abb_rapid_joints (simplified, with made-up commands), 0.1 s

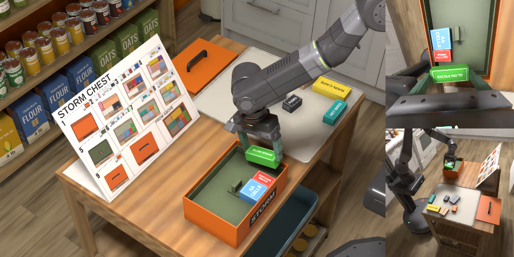R joints -37 38 88 9 66 -58, 430 234 140, -24 -1 -97, 97 0 -24, 93. Torso joints 505. Camera -39 1092 1215, 44 -54 -71, -80 -60 -4
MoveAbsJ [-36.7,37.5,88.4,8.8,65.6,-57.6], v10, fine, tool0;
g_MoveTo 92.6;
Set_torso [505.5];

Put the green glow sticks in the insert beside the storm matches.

MoveAbsJ [-36.8,39.8,89.5,8.8,62.3,-57.9], v150, fine, tool0;
g_MoveTo 86.5;
